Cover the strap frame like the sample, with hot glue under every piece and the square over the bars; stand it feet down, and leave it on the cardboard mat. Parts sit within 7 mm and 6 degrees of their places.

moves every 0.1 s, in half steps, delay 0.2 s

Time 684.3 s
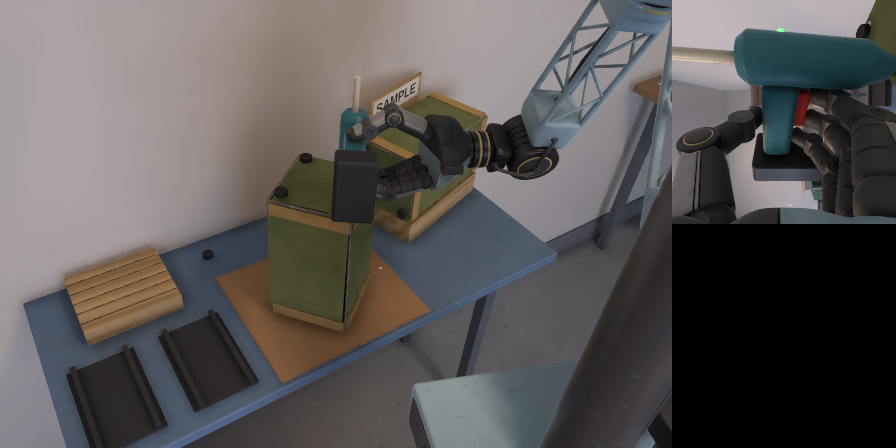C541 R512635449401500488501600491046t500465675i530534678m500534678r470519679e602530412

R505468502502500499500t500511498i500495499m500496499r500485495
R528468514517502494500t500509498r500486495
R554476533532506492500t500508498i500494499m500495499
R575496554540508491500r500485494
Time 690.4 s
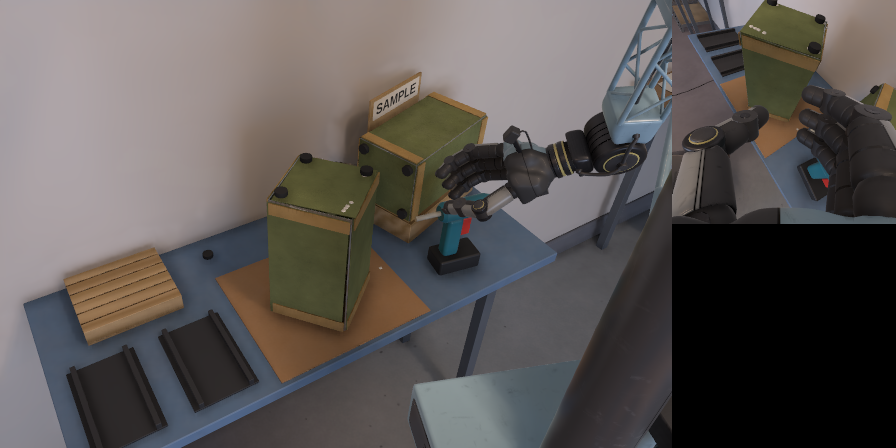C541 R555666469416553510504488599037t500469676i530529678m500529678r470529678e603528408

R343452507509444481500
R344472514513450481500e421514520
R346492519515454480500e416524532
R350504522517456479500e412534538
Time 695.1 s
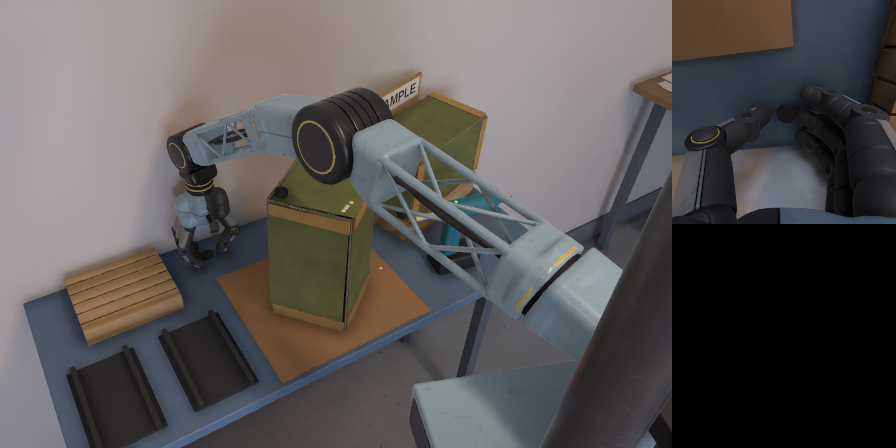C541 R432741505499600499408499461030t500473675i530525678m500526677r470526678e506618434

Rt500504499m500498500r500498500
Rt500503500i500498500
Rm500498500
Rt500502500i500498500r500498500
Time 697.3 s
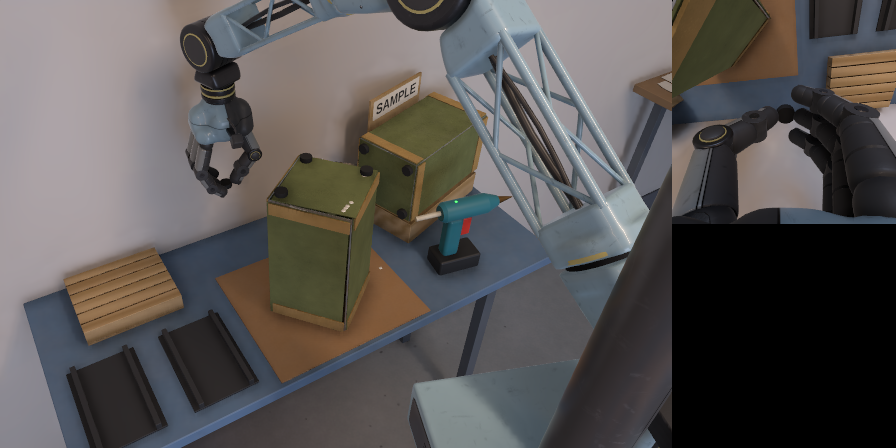C541 R452675488498600500408498460018t500481674i530517677m500523678r470518677e535555423

R595432448502498499500i500499500
R606448443
R620468441
R629486440
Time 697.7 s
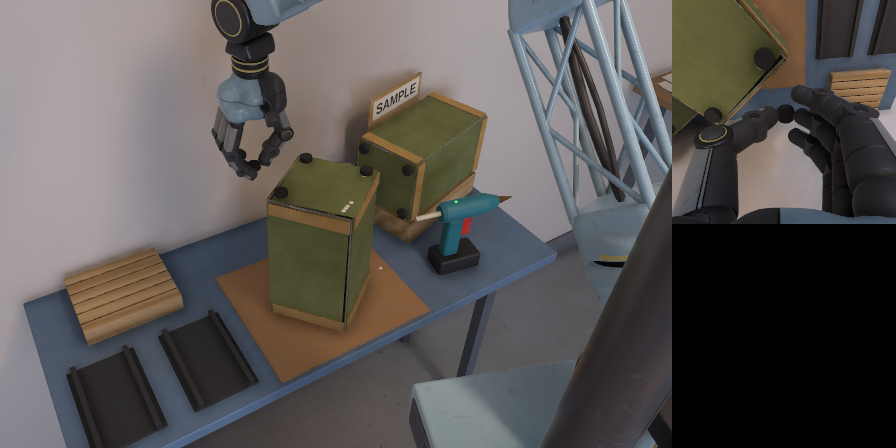C541 R469657477497600503409499458018t500481674i530516677m500522678r470517677e551535409

R621504443497502499500r500499500
R607516450495504498500
R584526462492504497500
R562530472492504497500t500505499
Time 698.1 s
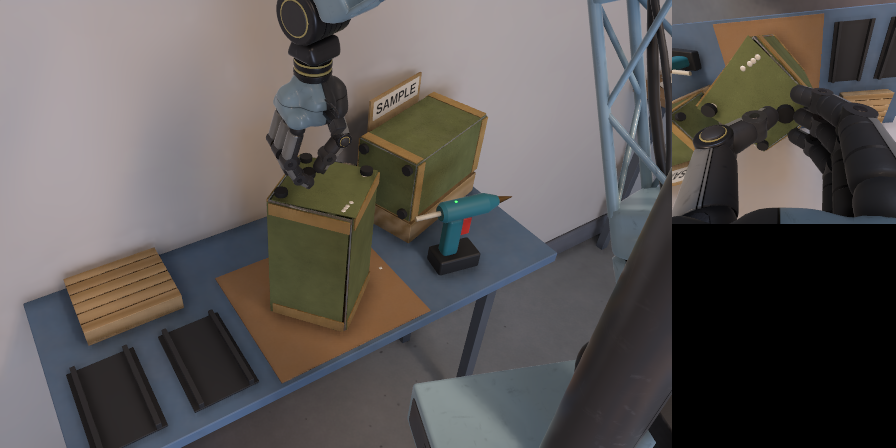C541 R495653464497600504409499459018t500481675i530516677m500522678r470517677e567522393

R535522484495502498500
R513508494
Rm500492498
Ri500499500
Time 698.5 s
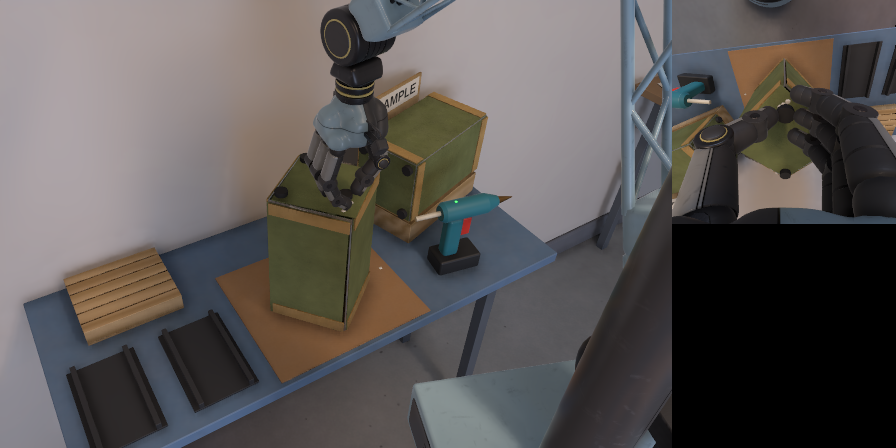C541 R509658458498600500408498461018t500481675i530516677m500522678r470516677e573519389

Rr500499500
Rt500505498
hold
R497500499
hold
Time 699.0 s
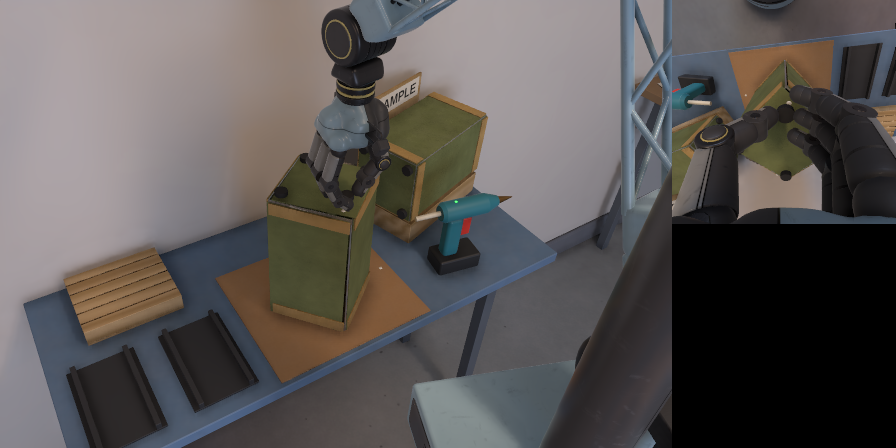C541 R509658457498600499408498461018t500481675i530515677m500522679r470516677e572519389

R500500500
hold
hold
R502524499
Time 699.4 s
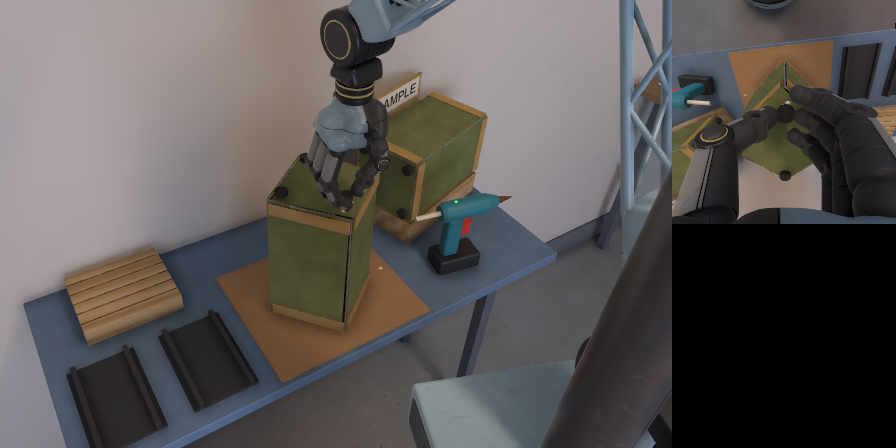C541 R509658457498600499408498461018t500481675i530515677m500522679r470516677e572519390

R504544498
R504538498
R502516499t500504499m500494498
R502506499t500502500m500498500
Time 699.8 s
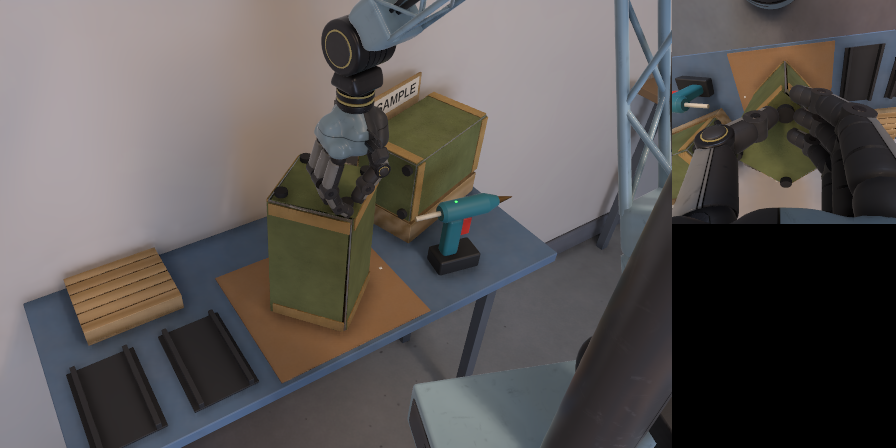C541 R509665457498600499408498461018t500481675i530515677m500522679r470516677e571521393

Rt500500499m500501501
Rt500499500i500501500m500501501r500501500
Ri500502500m500502501r500502500
Rt500499500m500503501
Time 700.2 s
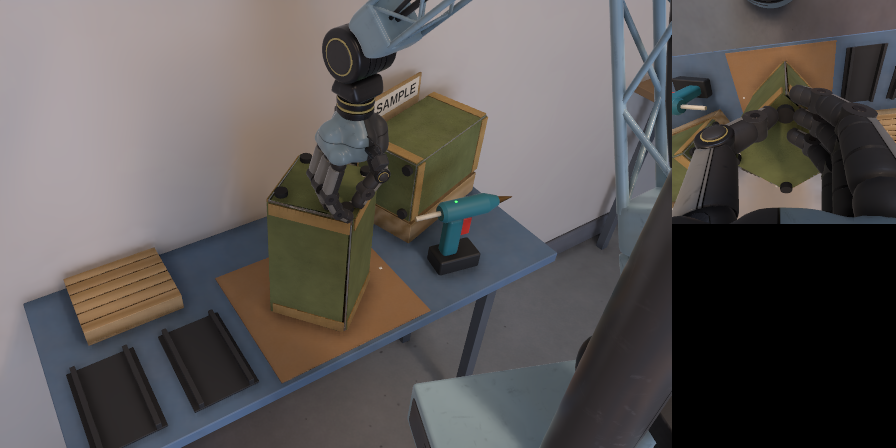C541 R509665457498600499408498461019t500480675i530515677m500522678r470516677e571521393

Rt500497500i500504500m500505501r500504500
Rt500493500i500507500m500508500r500506500
Rt500492501i500508501m500508501r500507501
Rt500491501m500508501
Rt500492501m500507501
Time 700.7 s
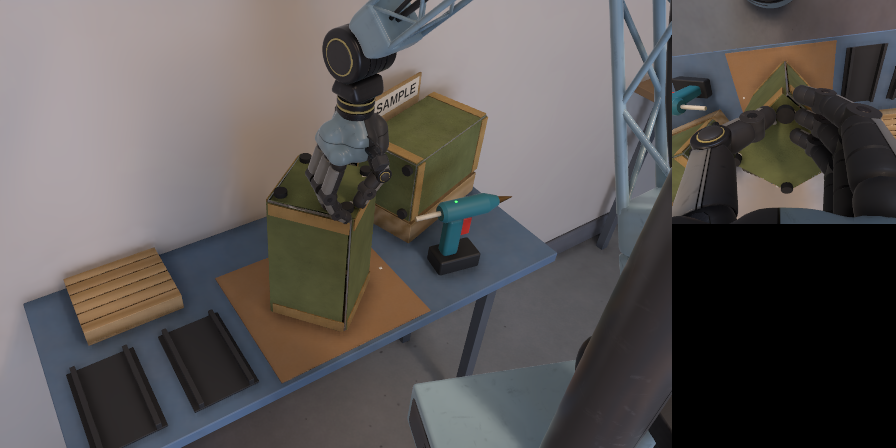C541 R509665457498600499408498461026t500476675i530522677m500525677r470522677e571521393

Rt500493501r500502501
Rt500498501m500505502
Rt500502500i500501500
hold
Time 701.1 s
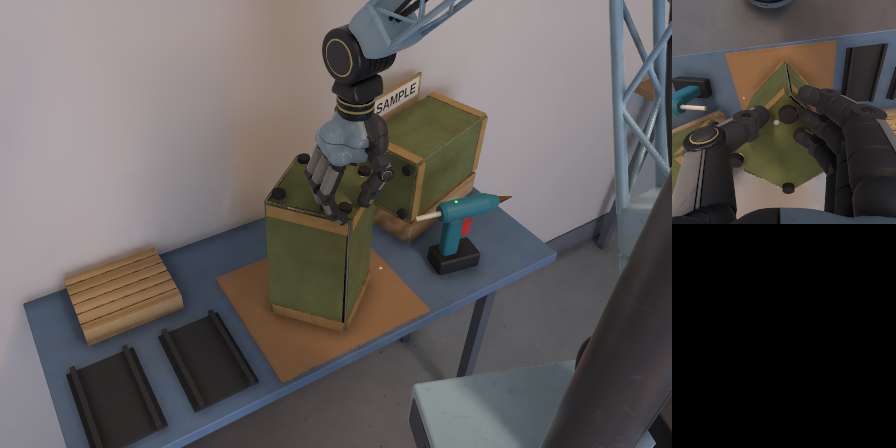C541 R509665457498600499408498461037t500469676i530524678m500530677r470525678e571521393

R500500500t500499500i500504500m500505501r500504500
R500482500t500499500m500506501
R500460500r500503500
R502440499m500499500
R500434500m500495500
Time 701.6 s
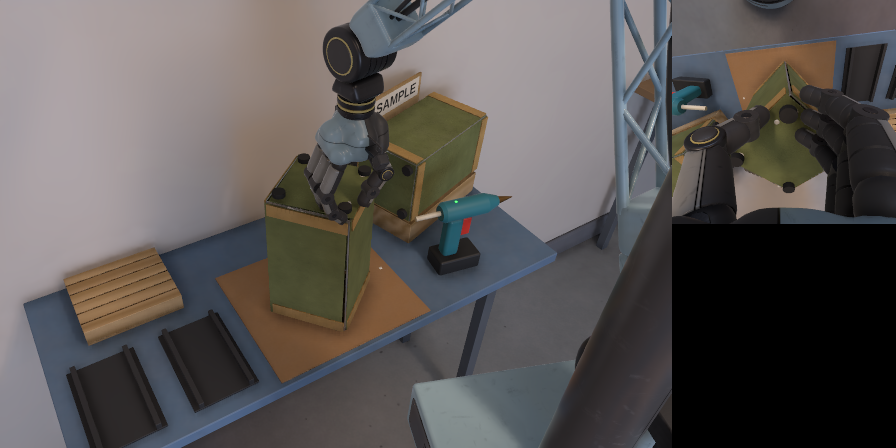C541 R509664457498600499408498461040t500470676i530527678m500533678r470528678e571521392

R500458500m500494499
R500486500
R501500502m500498500
hold
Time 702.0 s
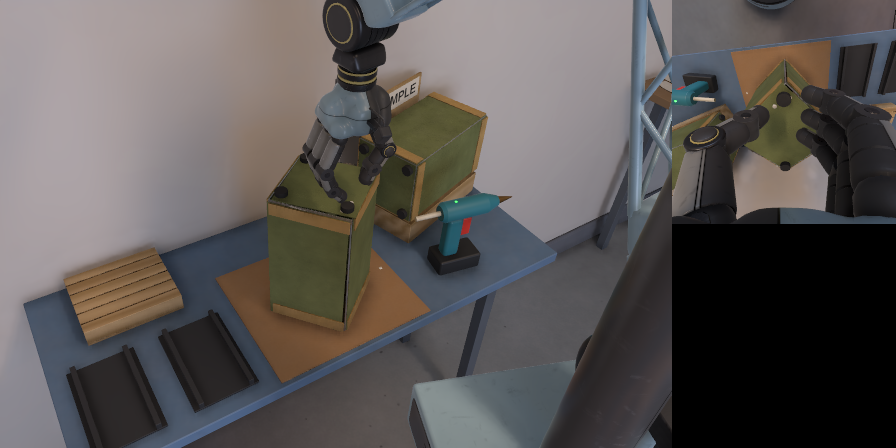C541 R509652457498600499408498461037t500470676i530528678m500530678r470528678e574518386

Rt500498500i500502500m500501500r500502500
Rt500494500i500505500m500505500r500505500
Rt500491500i500509500m500508500r500508500
Rt500489500i500511500m500511500r500511500
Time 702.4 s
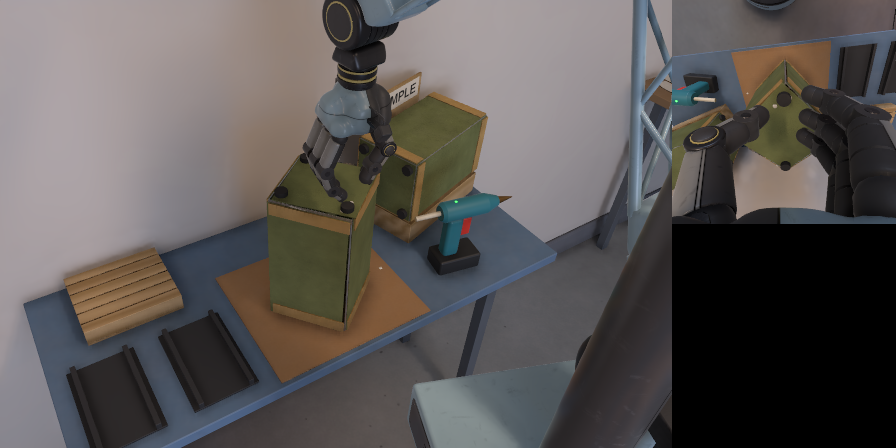C541 R509652457498600499408498461036t500469676i530529678m500529678r470529678e574518386

Rt500488500i500512500m500511500r500512500
Rt500488500i500511500m500512500r500512500
Rt500487500i500512500m500512500r500512500
Rt500487500i500512500m500512500r500512500
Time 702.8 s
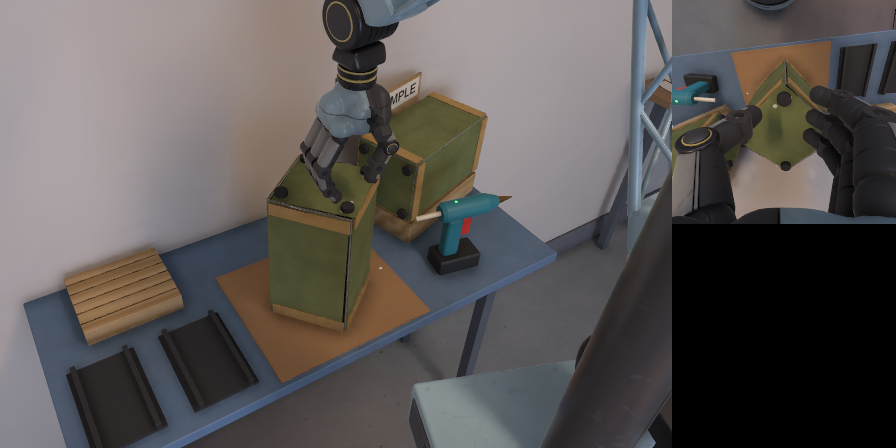C541 R509652457498600499408498461060t500457676i530541678m500541678r470541678e574518386

Rt500487500i500512500m500512500r500512500
Rt500488500i500512500m500512500r500512500
Rt500488500i500511500m500512500r500511500
Rt500488500i500511500m500512500r500511500
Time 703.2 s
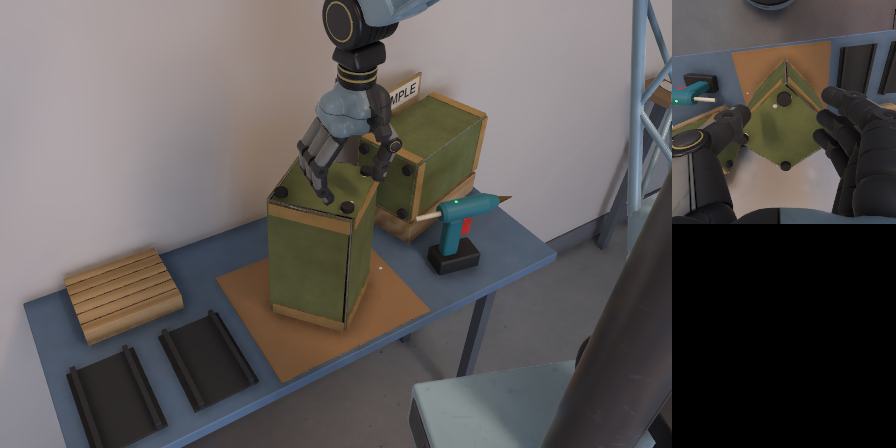C541 R509652457498600499408498461089t500443676i530556678m500555678r470556678e574518386

R500500500500504500500t500487500i500511500m500511500r500511500
R499500503500506500500t500487500i500512500m500511500r500512500
R499500503500510500500t500487500i500512500m500511500r500512500
R499500503498514501500t500489500i500512500m500512500r500512500
